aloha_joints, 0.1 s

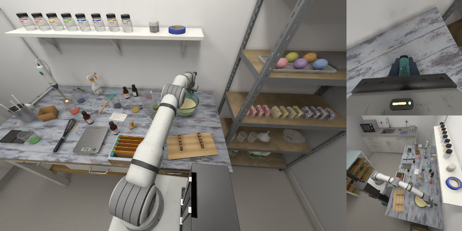R joints 102 70 42 -4 39 8, -128 -831 97, -14 -46 -88, -95 31 -1, 24. Torso joints 605. Base. Head -84 47. Camera -68 70 757, 7 -68 -73, -99 -11 0
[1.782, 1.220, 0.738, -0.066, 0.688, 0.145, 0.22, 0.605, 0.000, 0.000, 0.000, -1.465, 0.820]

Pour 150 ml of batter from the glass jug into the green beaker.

[1.784, 1.212, 0.750, -0.116, 0.690, 0.244, 0.00, 0.605, 0.000, 0.000, 0.000, -1.465, 0.820]
